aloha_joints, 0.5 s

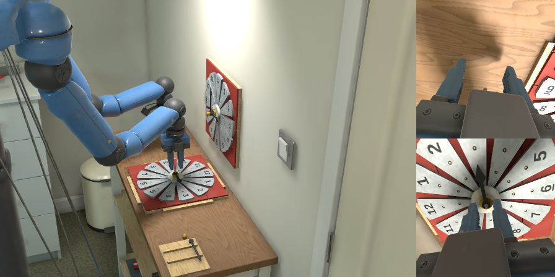R joints -36 24 76 0 -100 127, 486 75 91, 0 0 -100, -100 2 0, 24. L joints 16 18 80 0 -98 -16, 526 348 61, 0 0 -100, 0 -100 0, 59. Torso joints 770. Base. Camera 23 -1550 1106, 30 83 -47, 94 -33 1
[0.287, 0.307, 1.398, -0.001, -1.702, -0.288, 0.63, -0.621, 0.414, 1.327, 0.000, -1.739, 2.209, 0.25, 0.770, 0.000, 0.000, 0.000]

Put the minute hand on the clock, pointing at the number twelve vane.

[0.288, 0.307, 1.398, 0.000, -1.702, -0.288, 0.63, -0.440, 0.222, 1.625, -0.001, -1.847, 2.027, 0.42, 0.770, 0.000, 0.000, 0.000]
